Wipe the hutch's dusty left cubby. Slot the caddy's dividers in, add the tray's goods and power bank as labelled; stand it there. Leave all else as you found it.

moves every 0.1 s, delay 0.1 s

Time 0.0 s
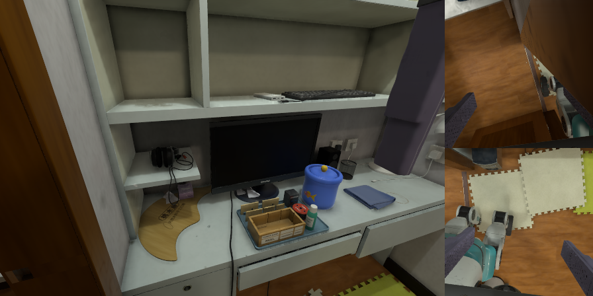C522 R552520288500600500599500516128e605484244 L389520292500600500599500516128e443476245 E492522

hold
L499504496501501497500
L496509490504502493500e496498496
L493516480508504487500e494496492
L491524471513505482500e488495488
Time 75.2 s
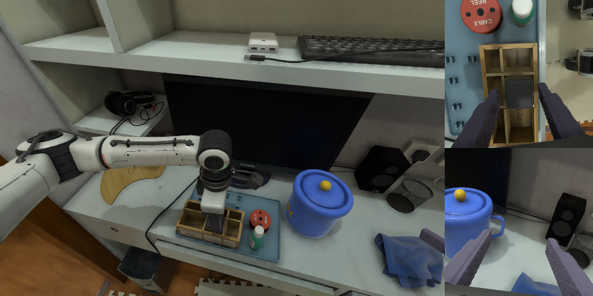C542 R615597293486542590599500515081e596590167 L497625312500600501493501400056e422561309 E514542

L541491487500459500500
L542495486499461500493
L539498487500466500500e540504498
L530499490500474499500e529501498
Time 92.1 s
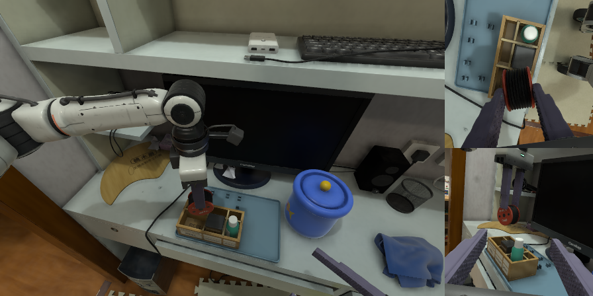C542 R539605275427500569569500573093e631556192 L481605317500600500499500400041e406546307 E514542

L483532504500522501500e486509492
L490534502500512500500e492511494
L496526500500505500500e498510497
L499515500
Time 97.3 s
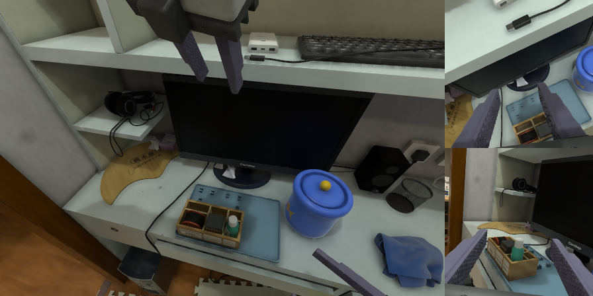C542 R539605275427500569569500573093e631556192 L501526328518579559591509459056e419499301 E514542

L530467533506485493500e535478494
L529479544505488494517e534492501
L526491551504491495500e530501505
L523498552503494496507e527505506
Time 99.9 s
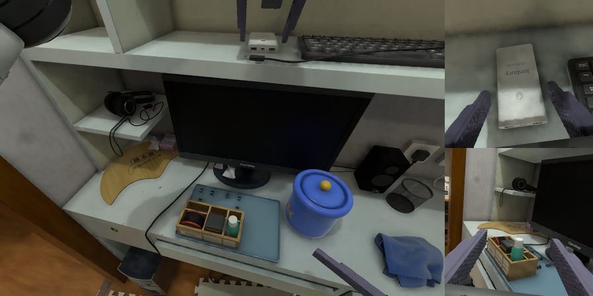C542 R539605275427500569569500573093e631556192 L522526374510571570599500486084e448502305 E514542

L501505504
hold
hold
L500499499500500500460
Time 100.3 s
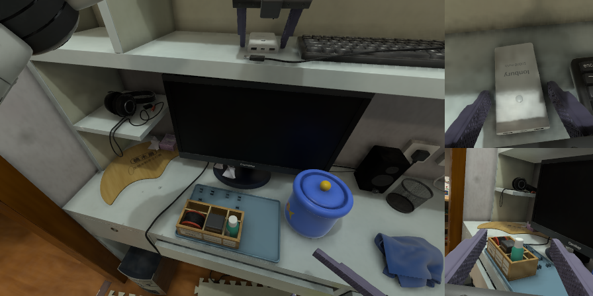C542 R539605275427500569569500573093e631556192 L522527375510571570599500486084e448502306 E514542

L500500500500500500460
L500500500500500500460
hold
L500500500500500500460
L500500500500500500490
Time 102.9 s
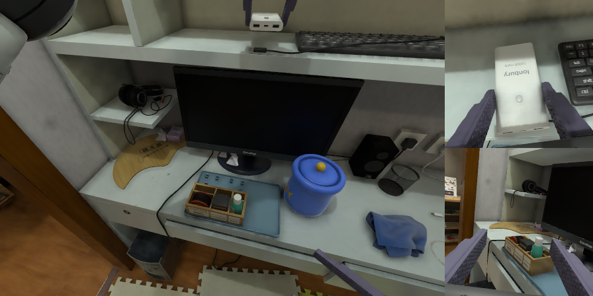C542 R539605275427500569569500573093e631556192 L522516375510571570599500486067e451498303 E514542

hold
hold
R500500499
hold
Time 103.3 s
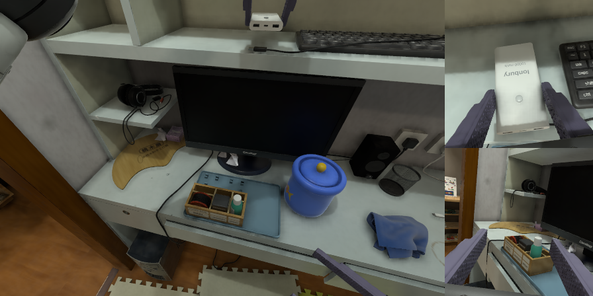C542 R539605275427500569569500573093e631556192 L522516375510571570599500486067e451498303 E514542

hold
hold
L499499492501504501500
L497498483501510502500
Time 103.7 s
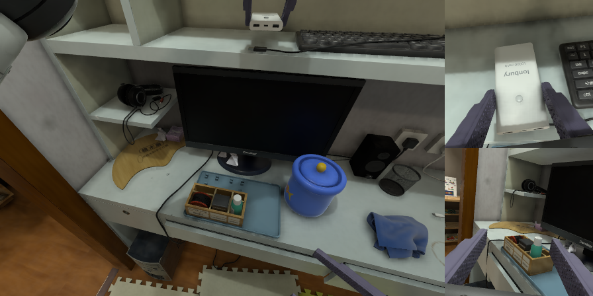C542 R539605275427500569569500573093e631556192 L522516374511571570599501484067e450498303 E514542

L494498469501518505500
L492498456501526507500
L491498446501531508500e454503500
L490500442501534509500e457504498
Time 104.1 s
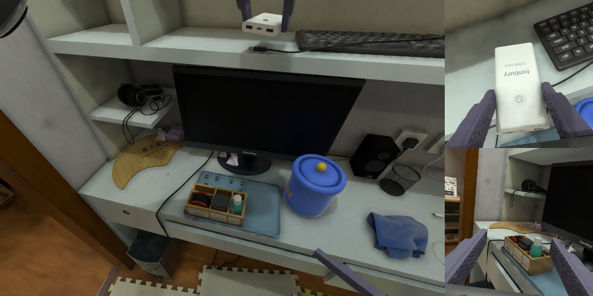C542 R539605275427500569569500573093e631556192 L519516356529571564586510450067e432499304 E514542

L488505442502536512500e461508498
L484513448503536514500e465513499
L478527465506535517500e468519500
L474540483508533520500e471524501
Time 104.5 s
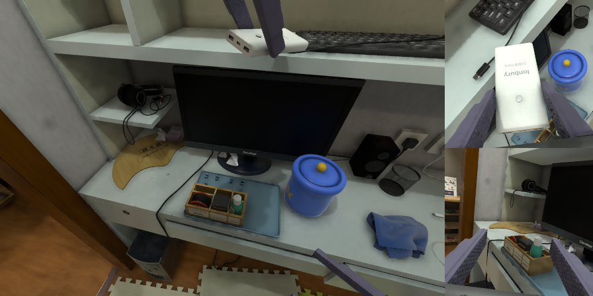C542 R539605275427500569569500573093e631556192 L512522335544575548544529415067e415505303 E514542

L473549500509528521500e476525502
L473551511511523520500e478525501
L473552516511521519500e479524499
L473551517511521519500e480523497
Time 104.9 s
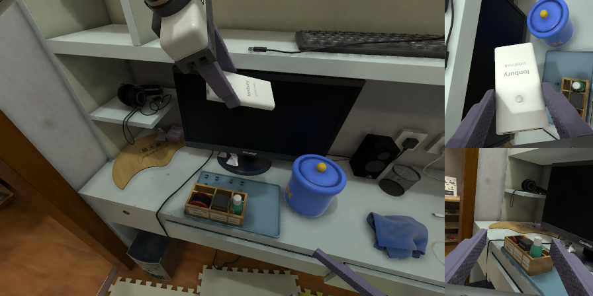C542 R539605275427500569569500573093e631556192 L500544338538581545498549413067e405516303 E514542

L473551517511521519500e481522496
L474550516512521519500e482521495
L474550515513522520500e483520494
L476551514513523521500e485519494
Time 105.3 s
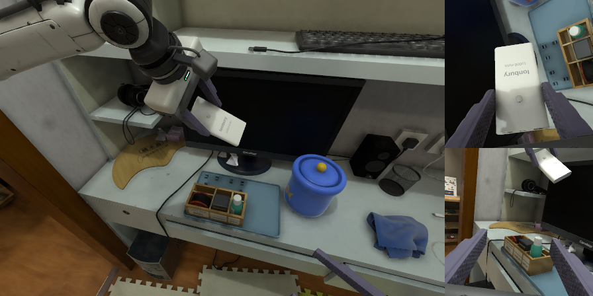C542 R539605275427500569569500573093e631556192 L490564344529583548461556427067e399524302 E514542

L481548510514525523500e492516497
L486544504515528525500e496514499
L492540499515529526500e501510502
L496537496515528526500e506508505
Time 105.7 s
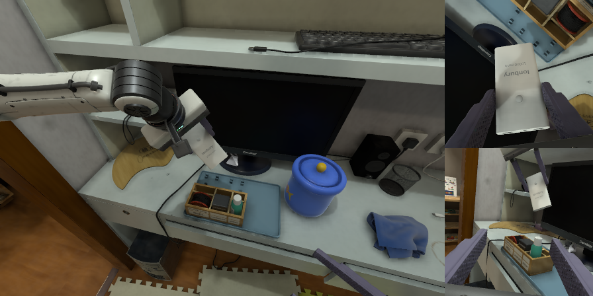C542 R539605275427500569569500573093e631556192 L482588347519580557415542469067e395532301 E514542

L499533494516528525500e506508505
L500532493515528524500
L501533494512524521500
L501532496510518516500
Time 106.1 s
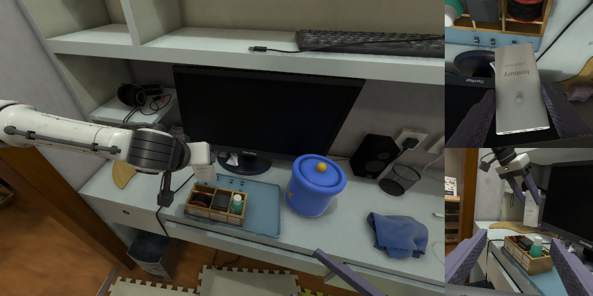C542 R539605275427500569569500573093e631556192 L482603345516572567401509514067e398537303 E514542

L501527497505510509500
L500518498
L500509500500500500500
hold
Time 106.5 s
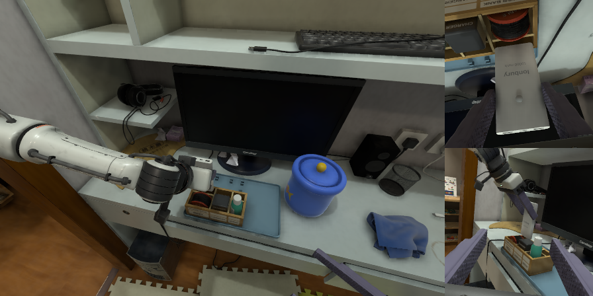C542 R539605275427500569569500573093e631556192 L482612344516571569403500523067e400541304 E514542

hold
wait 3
L500498500
hold
hold
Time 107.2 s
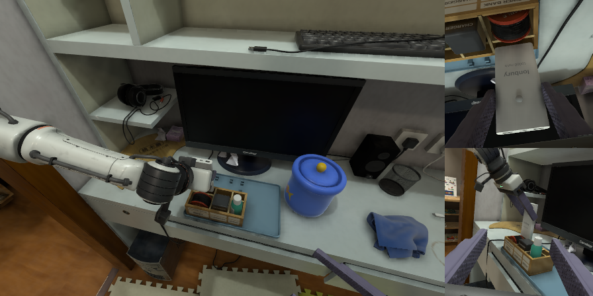C542 R539605275427500569569500573093e631556192 L482612344516571569403500523067e400541304 E514542

hold
L499505501
L499511501
L500517500
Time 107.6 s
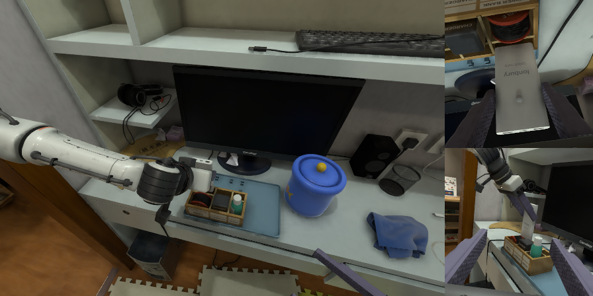C542 R539605275427500569569500573093e631556192 L482614345516571569403500522067e400542304 E514542

L500520499
L500521500
L500520500
L500517500
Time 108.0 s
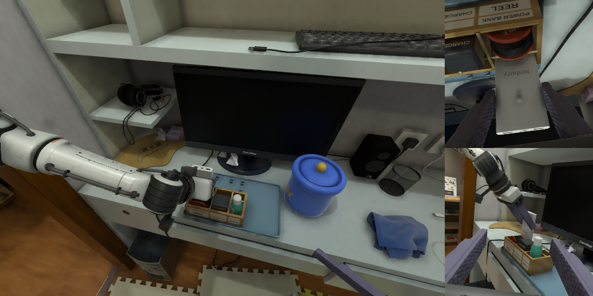C542 R539605275427500569569500573093e631556192 L482622345516571569403500523067e402546305 E514542

L500513500
L500507500e503502501
Le502499501
hold
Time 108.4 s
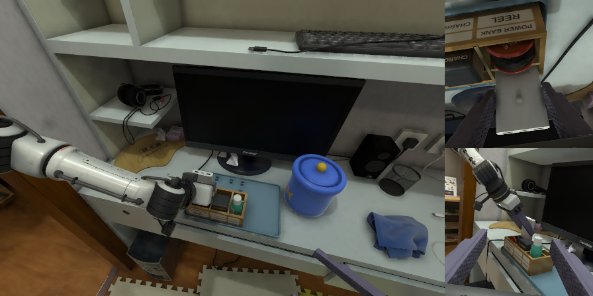C542 R539605275427500569569500573093e631556192 L482627345516571569403500522067e403549305 E514542

hold
L500500500500500500529
hold
hold
hold
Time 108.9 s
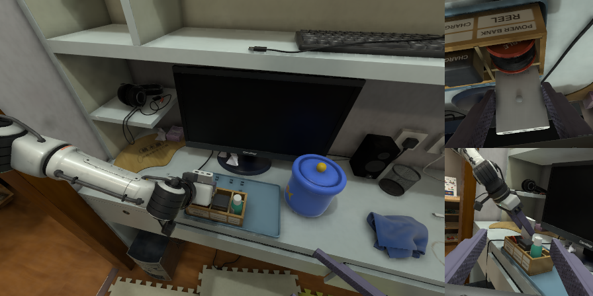C542 R539605275427500569569500573093e631556192 L482627345516571569403500522088e403549305 E514542

hold
hold
L500499499
L499493497
L498485495
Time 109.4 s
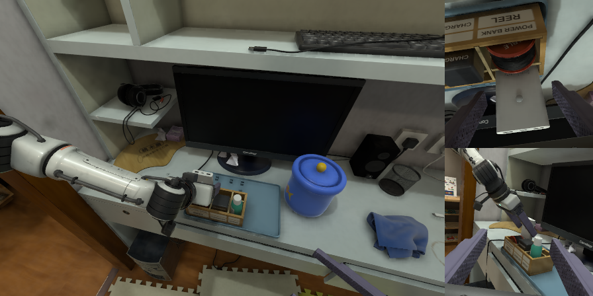C542 R539605275427500569569500573093e631556192 L482627344516571569403500522096e403549305 E514542

L497473492
L495465489499499499500
L487469488491494495500
L479479490482488490500
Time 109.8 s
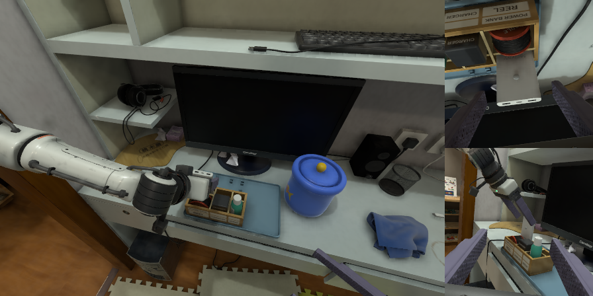C542 R539605275427500569569500573093e631556192 L479613340516574566402505519096e396542302 E514542

L473493493475483485500
L470503495470479482500
L469505496468478481500
L470504496468478481500
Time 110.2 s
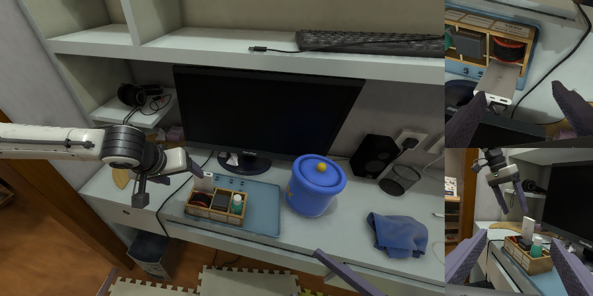C542 R539605275427500569569500573093e631556192 L466612337522591536406530482096e381538288 E514542

L473504496468478481500
L478506497468478480507
L489510499468478480500
L500515501467478480517
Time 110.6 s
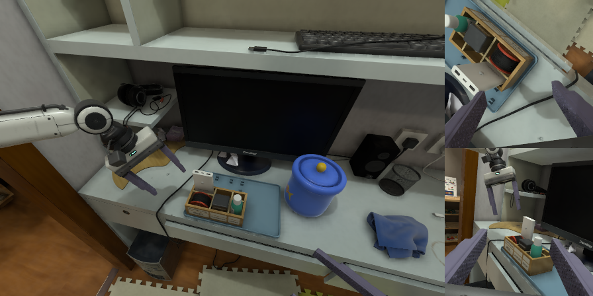C542 R539605275427500569569500573093e631556192 L457614336541591506428537442100e376539281 E514542

L513520504467478481500e515513519
L522524507469478481508
L524523508473480483500
L522520507477483486503
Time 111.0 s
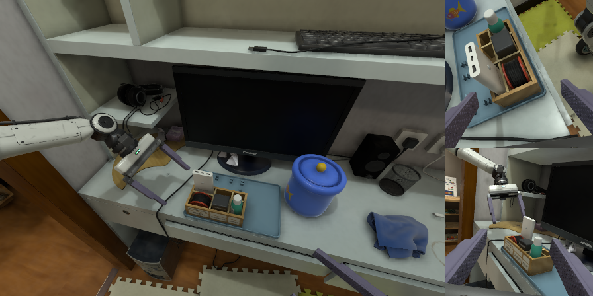C542 R539605275427500569569500573093e631556192 L464624339571569483465514407121e383549290 E514542

L516514505484488490500
L510508504490493494500e508518502
L504504502496497497500e503511499
L501502500499499499500
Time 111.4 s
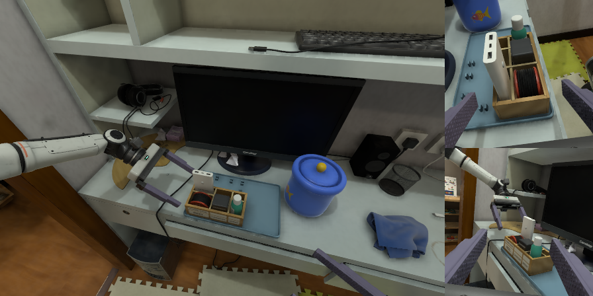C542 R539605275427500569569500573093e631556192 L469629341580558481477500403124e387556292 E514542

hold
hold
L504503499
L510508498
L518514495e507512502
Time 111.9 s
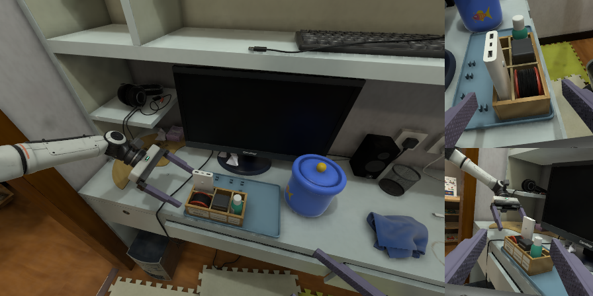C542 R539605275427500569569500573093e631556192 L471630341580557482478500403124e389557293 E514542

L524519494
L527522493
L527521494e513518503
L523517495e511516501
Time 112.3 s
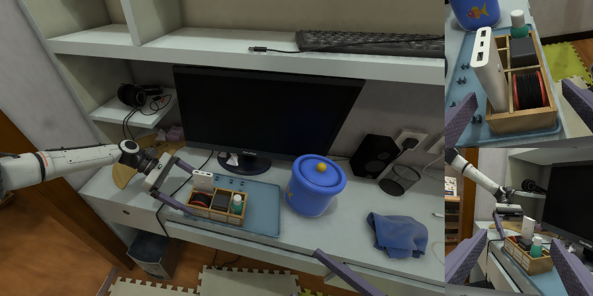C542 R539605275427500569569500573093e631556192 L481638338580557481477500403124e394565294 E514542

L519513495
L515509497
L511506497
L506502499
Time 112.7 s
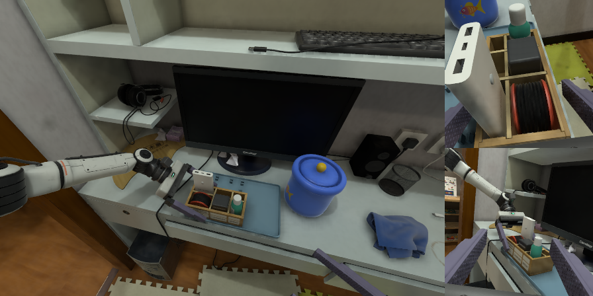C542 R539605275427500569569500573093e631556192 L489644336580557481477500403124e398569295 E514542

hold
L500500500
L500500500500499500460
L500500500500499500460
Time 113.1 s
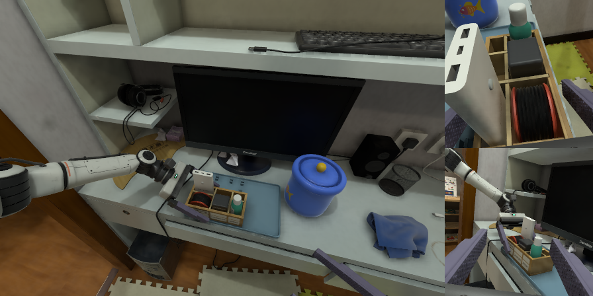C542 R539605275427500569569500573093e631556192 L490644336580557482478500403124e398569295 E514542

L500500500500500500460
L500500500
L500500500500500500460
L500500500500500500490
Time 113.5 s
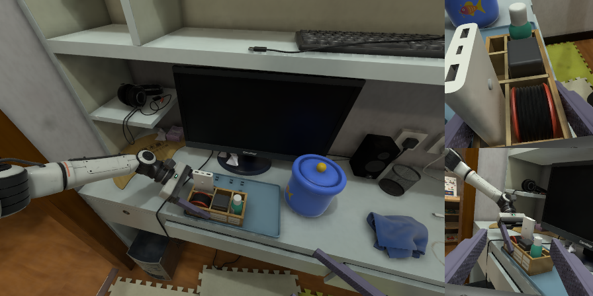C542 R539605275427500569569500573093e631556192 L490644336580557482478500402096e397569295 E514542

L500499500500500500490
L500495500500500500490
L500490500
L501481501
L501474501
L500476500
